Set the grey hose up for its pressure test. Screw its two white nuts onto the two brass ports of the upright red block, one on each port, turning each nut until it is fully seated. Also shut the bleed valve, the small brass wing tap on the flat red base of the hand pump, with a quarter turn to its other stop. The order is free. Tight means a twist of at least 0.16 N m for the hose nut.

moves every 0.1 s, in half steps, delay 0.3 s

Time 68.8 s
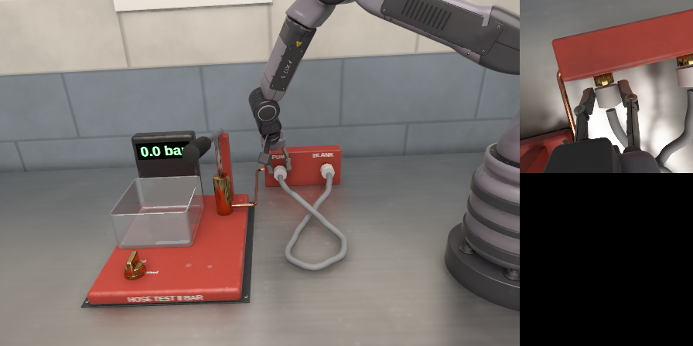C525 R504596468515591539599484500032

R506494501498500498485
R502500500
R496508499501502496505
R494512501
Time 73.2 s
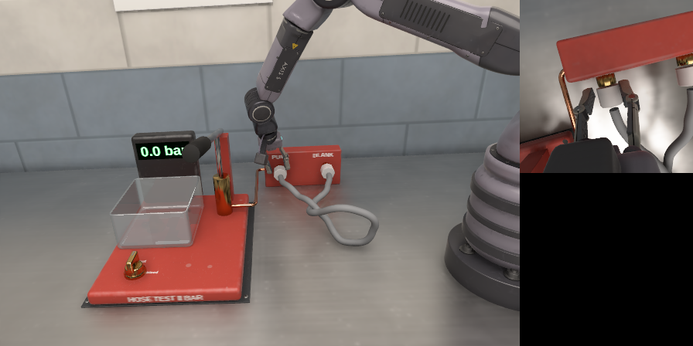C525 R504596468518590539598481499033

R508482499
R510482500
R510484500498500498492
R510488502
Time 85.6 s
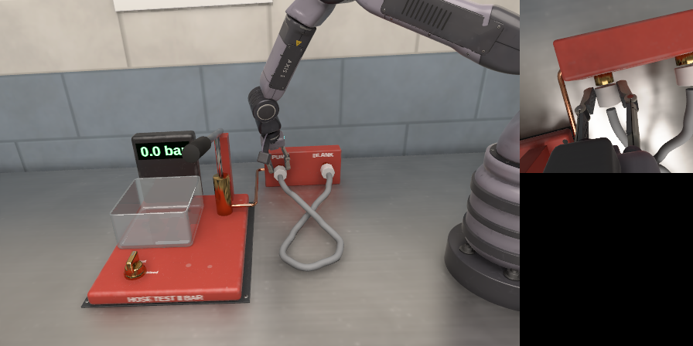C525 R504595468515591539599484500030

R508494501499502496488
R502502500
R496508499500502498504
R494512499500500498500
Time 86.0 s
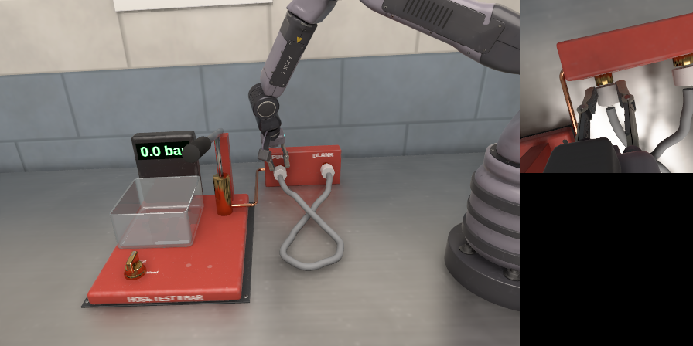C525 R504594468515591540599484500026

R492516501500500498515
R494520499
R498520500500500500497
R500522500
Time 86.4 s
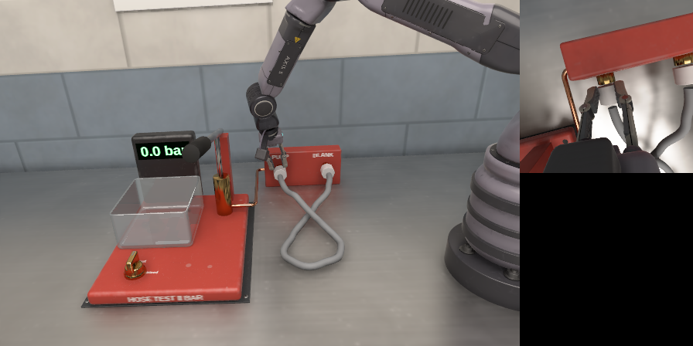C525 R503594468516591539599483499025

R500522500
R504512501
R510496500
R510488500
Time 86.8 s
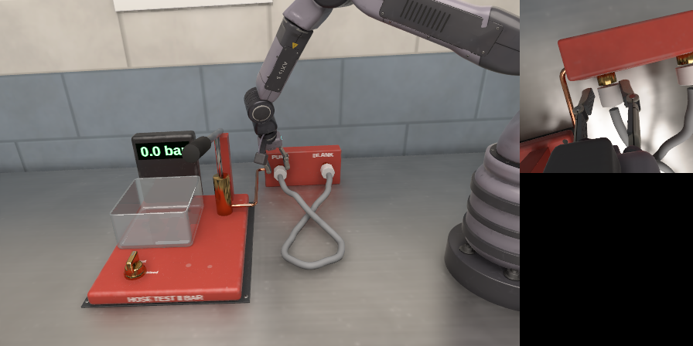C525 R503596468518590539598481499034

R510482500
R510482502
R510484502498500498492
R510488502
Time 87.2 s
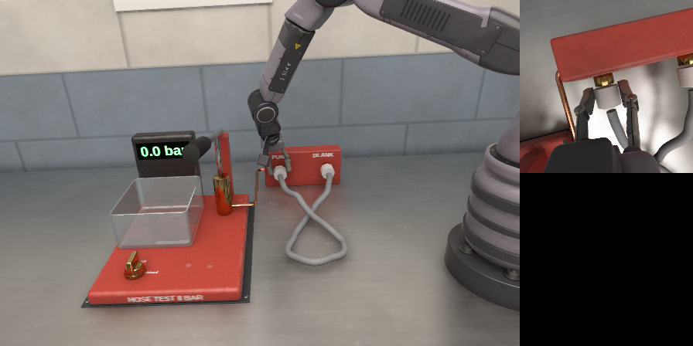C525 R504597468516591539599483499032

R508492501500500498484
R502500500501502496500
R498506500501502496504
R496512501
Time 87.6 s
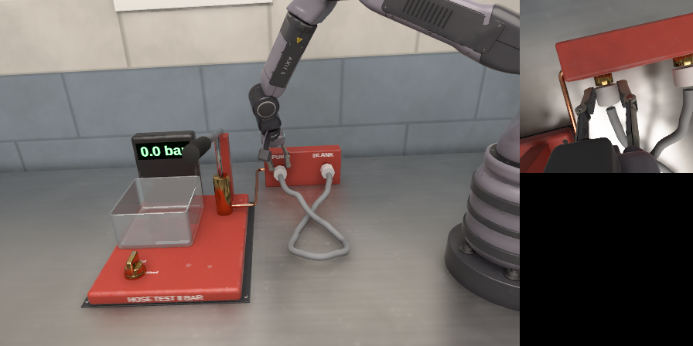C525 R504594468515591539599484500027

R492516501500500498515
R494520499
R498522500
R502526498498500500496
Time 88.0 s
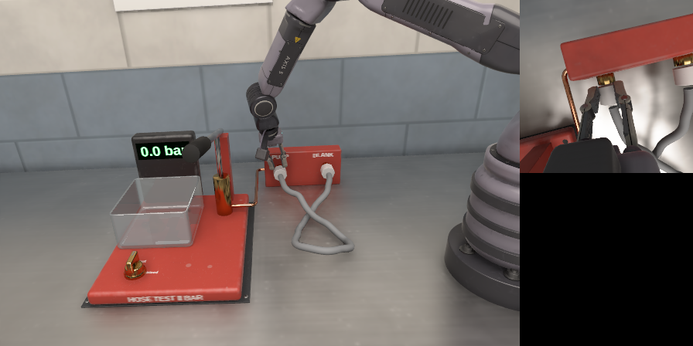C525 R503593468516590539599483499023

R504526499
R508514499
R512498500
R510488500
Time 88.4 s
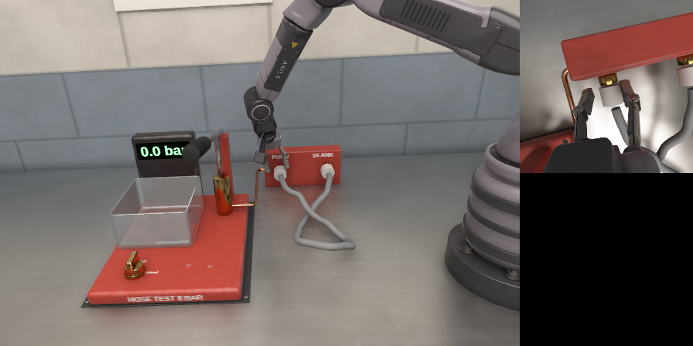C525 R503596468518590540598481499035

R510484500
R508484499
R510484502500502498491
R510486502
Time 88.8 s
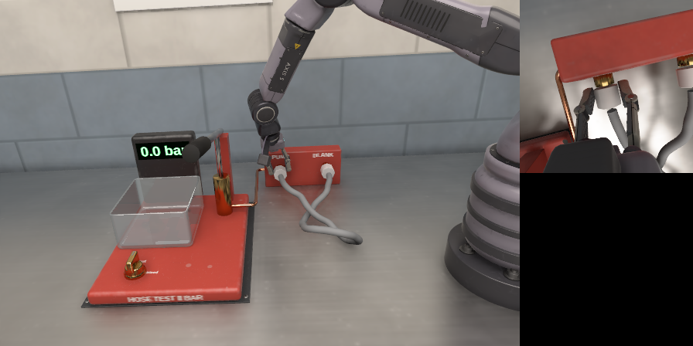C525 R504596468516591539598482500033

R508490501500500498484
R502498500
R498506502499502496505
R494512501
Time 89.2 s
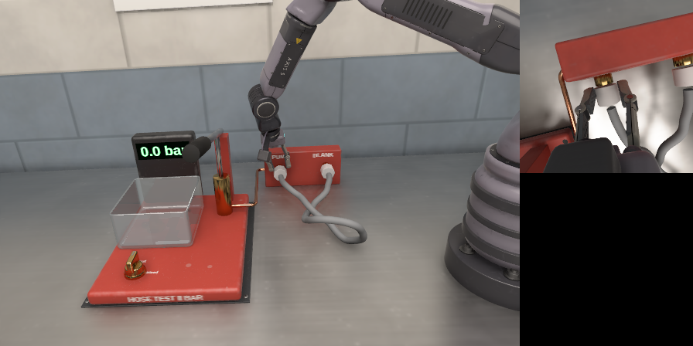C525 R504594468515591539599483500028

R492516501500500498516
R496520499
R500522500
R502524498500500502495
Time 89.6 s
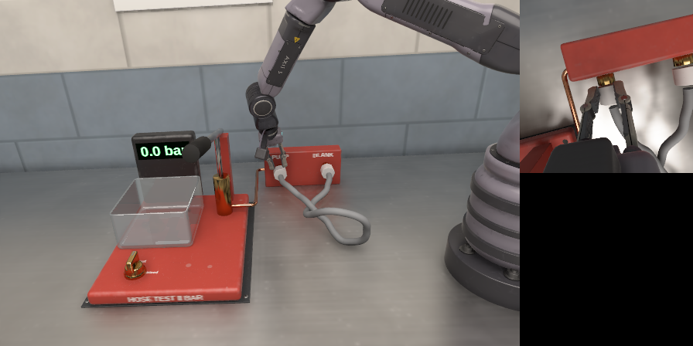C525 R503593468517591539598482499023

R502524498
R508514499
R512498500
R510488500
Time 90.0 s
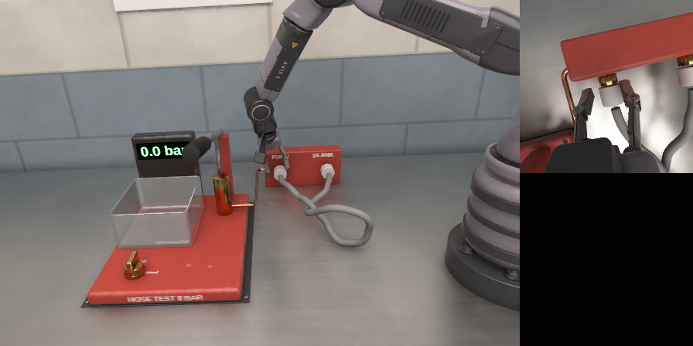C525 R503595468518590539598481499036

R508484499
R508482499
R510484500498502498492
R510486502
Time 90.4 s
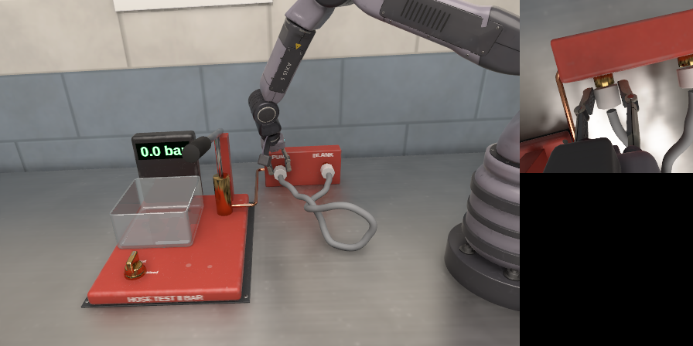C525 R504597468516591539599483500032

R508492501501500496484
R502498500
R498506502501502496504
R496512501
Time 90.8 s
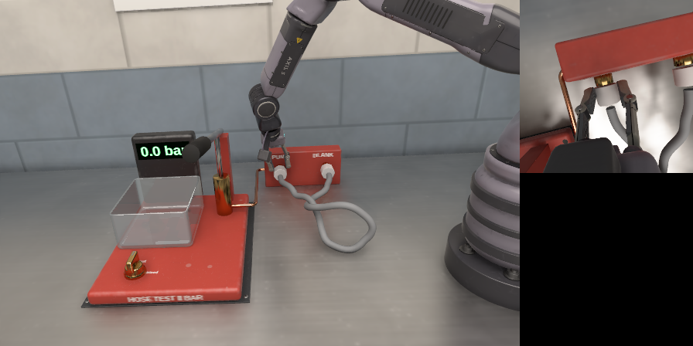C525 R504594468515591539599484500027

R492516501498500498514
R494518499
R500520500500500500497
R502526498
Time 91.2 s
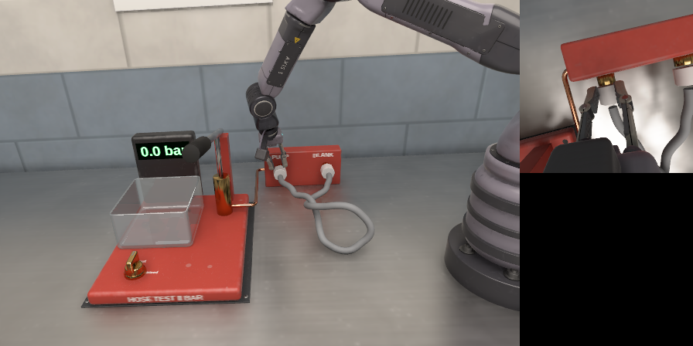C525 R503594468516590539598483499025

R502528498
R496524499
hold
hold
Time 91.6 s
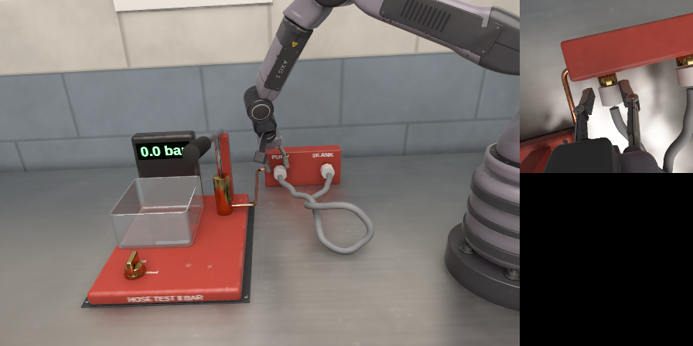C525 R503595468518590539598481499033

R490508498499498506507
hold
hold
R500498498
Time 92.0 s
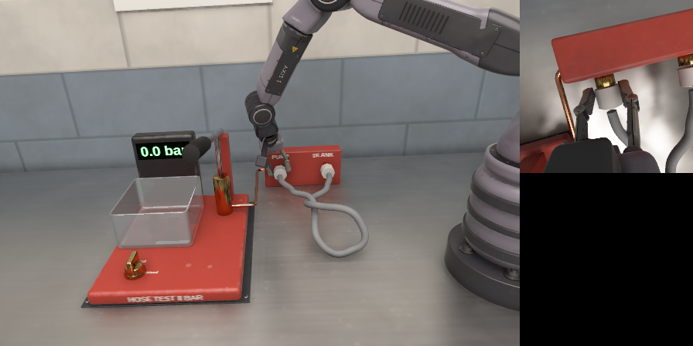C525 R504597468519590539598480499033

R510490500
R510486500
R508482499
R508482499
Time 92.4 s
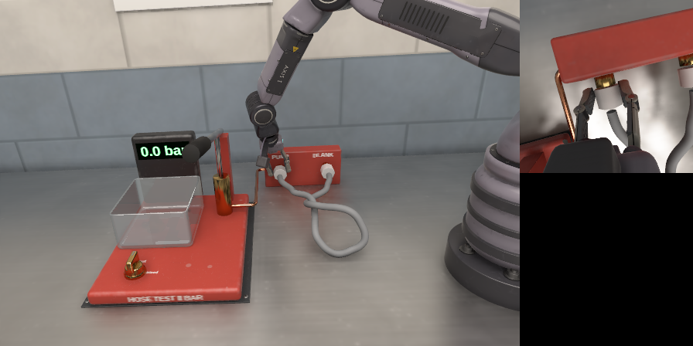C525 R504597468517590539598481499032

R510482500501502496490
R510486502
R508490501
R502496500501502496487
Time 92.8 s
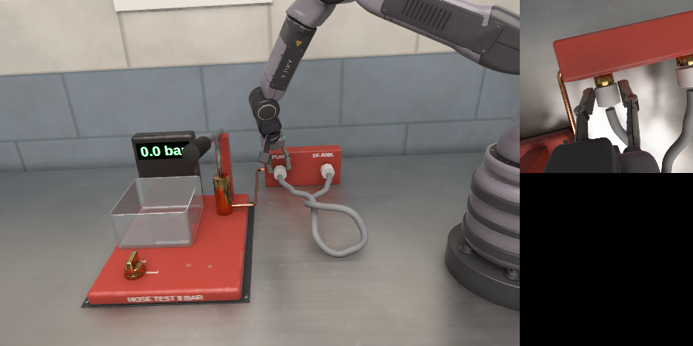C525 R504595468515591539599484500032

R498504502
R494510501498500498503
R492514501498500500511
R494520501500500500500
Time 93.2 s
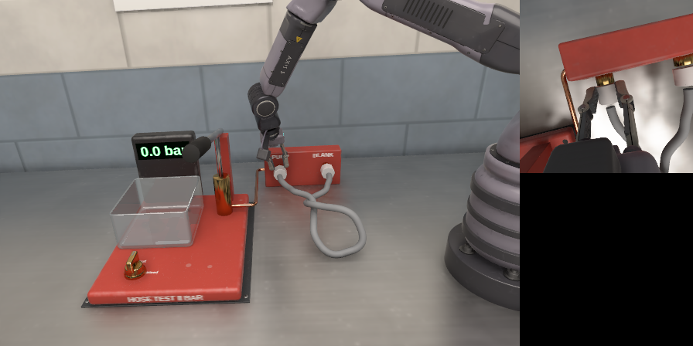C525 R504593468515591539599484500023

R498522502
R502526500500500500494
R502528500
R500524500
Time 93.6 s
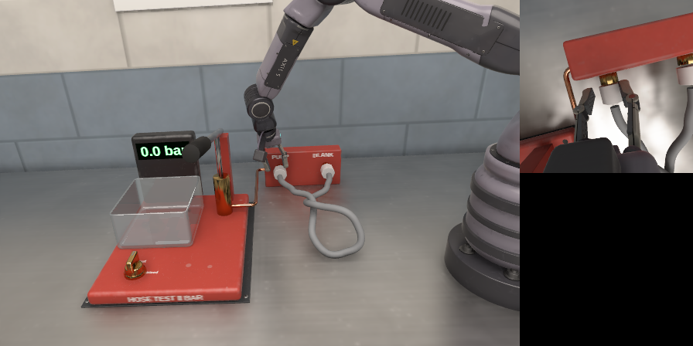C525 R502594468517590539598482499035

hold
hold
hold
R490506500499498506507
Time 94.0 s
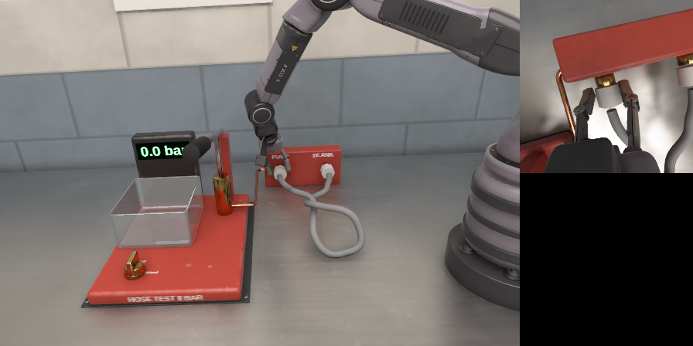C525 R504597468519590539598480498033

hold
hold
R496508499
R500508500499498504490
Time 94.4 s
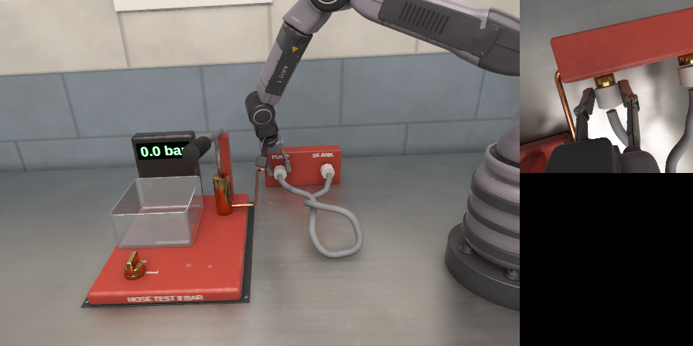C525 R504598468519590539598480499033

R500506500499498508500
R500504500500500512500
R502504502501500520500
R502502502501500531490
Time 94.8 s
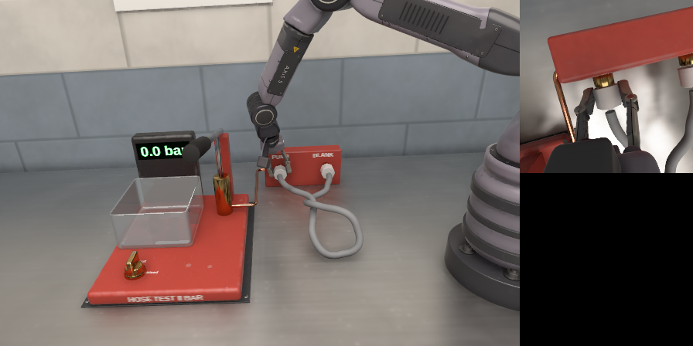C525 R504598468517590539598481499032

R502502502502500535500
R501502504500500535500
R499502504501500531500
R499502504500500524500
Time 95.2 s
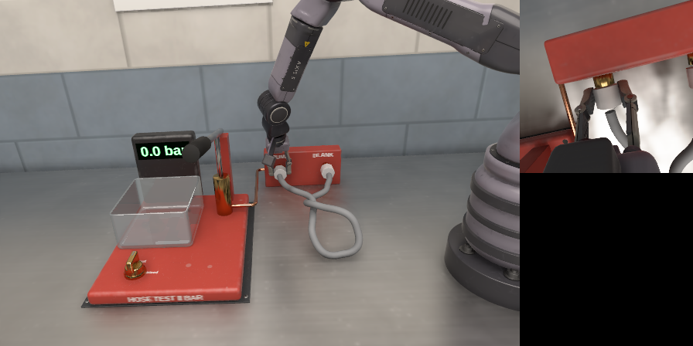C525 R505598468502592540600498499031

R499502504500500522500
R499502504500500522500
R499502504500500522500
R499502504500500524500
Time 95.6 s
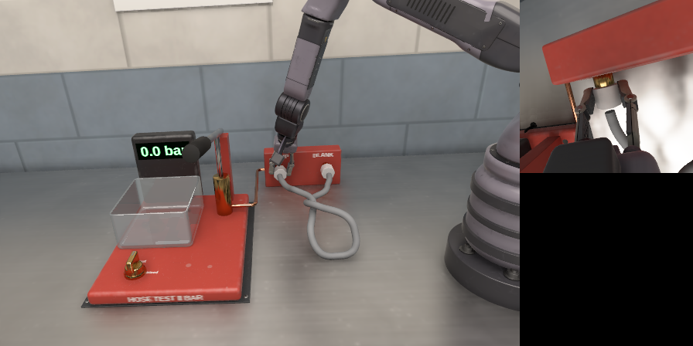C525 R505598468485590540599517499031

R499502504499500528500
R499502504501500533500
R500504502500500536500
R500504502500500538500
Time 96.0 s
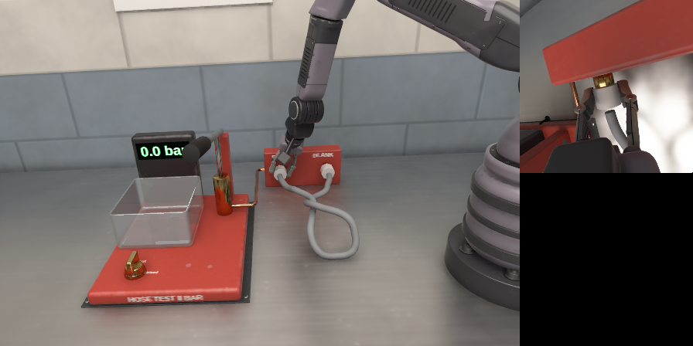C525 R506598468470587540595532500031

R500504502500500538500
R500504502500500536500
R498504502498500536500
R498502502498500534500
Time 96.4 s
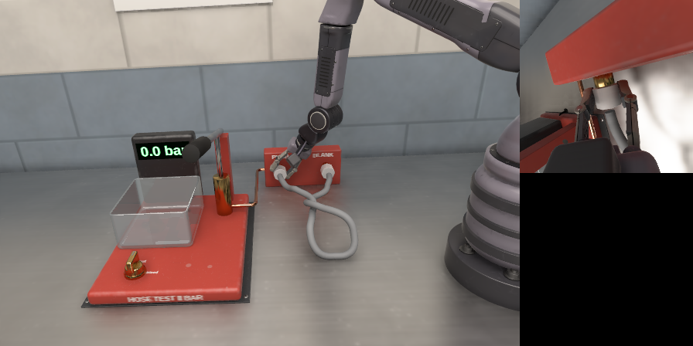C525 R506599468450577540584554500031

R498502502499500530500
R498500502500500526500
R498500502501500520500
hold
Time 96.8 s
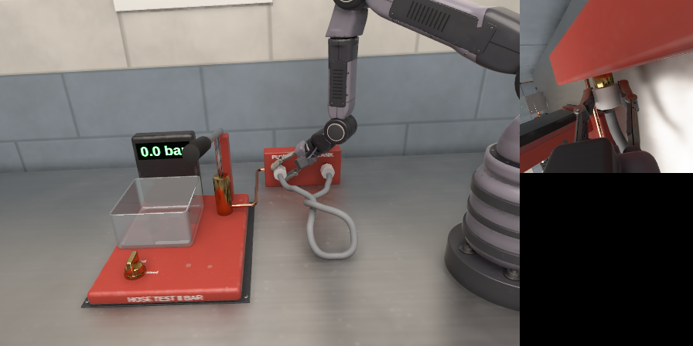C525 R507599468435565539570571499032

hold
R498500502501500504514
hold
hold
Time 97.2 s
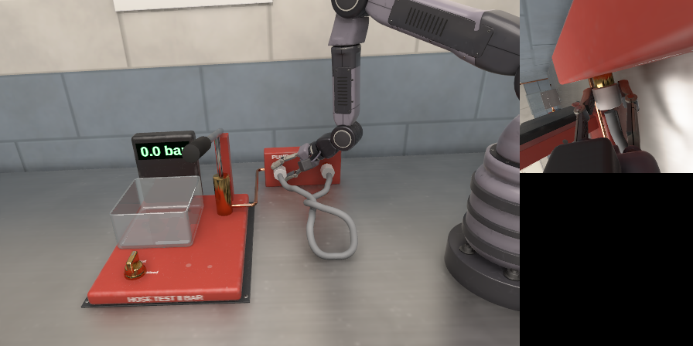C525 R507599468429558540563577499032

hold
hold
hold
hold
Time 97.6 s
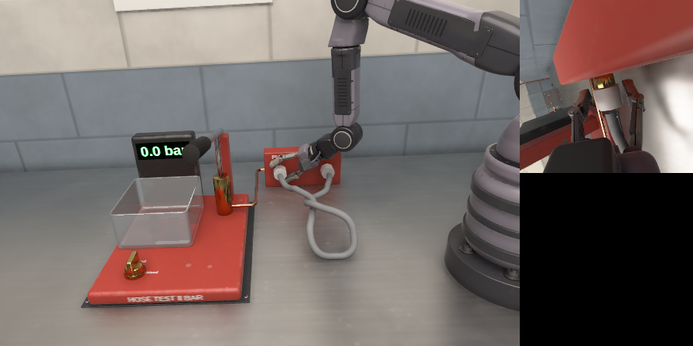C525 R506599468428557540562578500046

hold
R508494499
R516486499
R524478500501500496500
R528474501499500492500
R520476501499500484500
